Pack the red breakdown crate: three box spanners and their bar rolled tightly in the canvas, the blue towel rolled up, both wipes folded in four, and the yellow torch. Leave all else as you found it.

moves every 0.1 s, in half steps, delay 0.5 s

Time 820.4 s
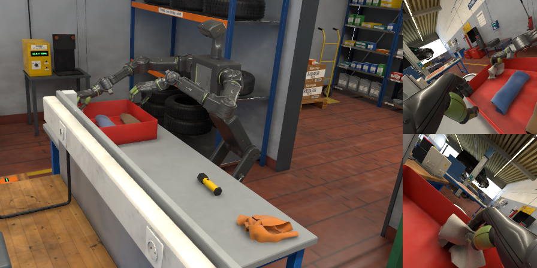C521 R346681773466588468436453439000t516544622i521559626m504560625r487553622l473555609e420628863 L435647731461590516592538513032t515477624i521430625m504430626r487429622l473427609e544640704

hold
R506496501
hold
hold
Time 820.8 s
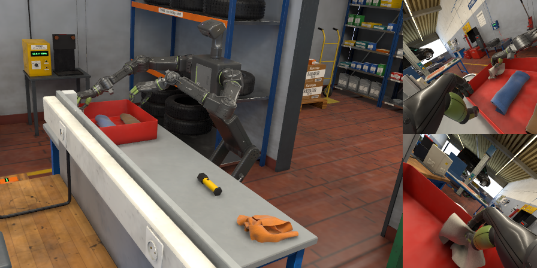C521 R347682773467589469436455438000t516544622i521559626m504560625r487553622l473555609e420627863 L435647731461590516592538513032t515477624i521430625m504430626r487429622l473427609e544640704

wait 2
R498480501
R496464498
R496456495498498501500
R496458495
R495458497498498501500
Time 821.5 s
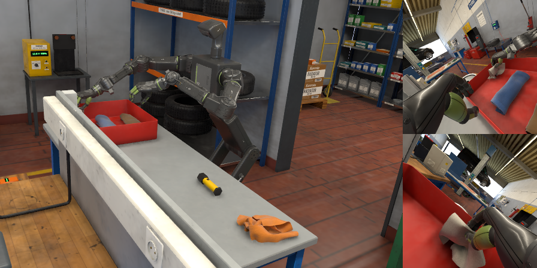C521 R347682773467589469436455438000t516544622i521559626m504560625r487553622l473555609e420627863 L435647731461590516592538513032t515477624i521430625m504430626r487429622l473427609e544640704

R495456497e506466482
R496456498500498500500e503476485
R496454498500496503500e502486493
R497454497e500500500
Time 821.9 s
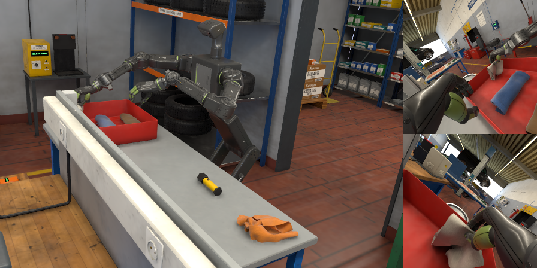C521 R345675772467589468436454438000t516544622i521559626m504560625r487553622l473555609e420622861 L435647731461590516592538513032t515477624i521430625m504430626r487429622l473427609e544640704

R499452498e498504501
R497450500
R496446498498498501500
R497444497497498503500
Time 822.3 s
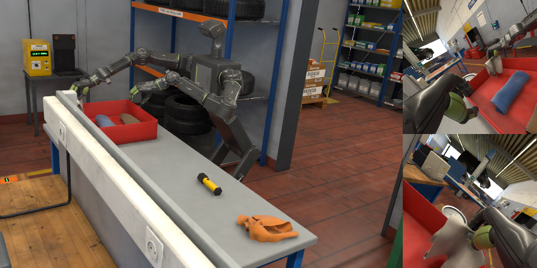C521 R343666771467588467438453437000t516544622i521559626m504560625r487553622l473555609e421615859 L435647731461590516592538513032t515477624i521430625m504430626r487429622l473427609e544640704

R499446498
R499446498498498501500
R497448497497498503500
R500466500
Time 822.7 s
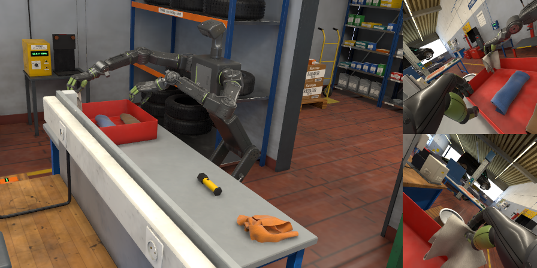C521 R341655770466588466439452437000t516544622i521559626m504560625r487553622l473555609e421614859 L435647731461590516592538513032t515477624i521430625m504430626r487429622l473427609e544640704

hold
hold
hold
hold
